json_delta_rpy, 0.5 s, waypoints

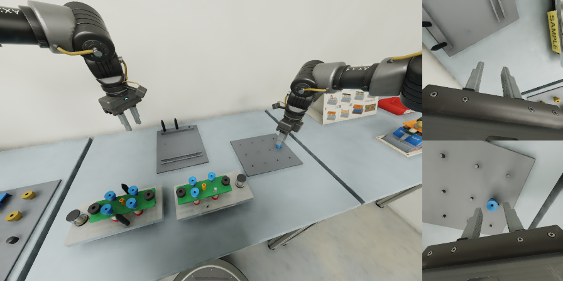R 608 -308 918, 0 0 -100, 69 -72 0, 40. L 550 299 1040, 0 0 -100, -92 39 0, 34. Base. Head 1 43. Camera 134 2 1352, 73 1 -68, 2 -100 0

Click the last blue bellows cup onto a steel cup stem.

{"right": {"position": {"x": -0.6, "y": 1.4, "z": -26.7}, "rotation": {"roll": 0.0, "pitch": -0.2, "yaw": -0.1}}, "left": {"position": {"x": -0.4, "y": 0.2, "z": 0.1}}, "head": {"pan": -0.2, "tilt": 0.0}}
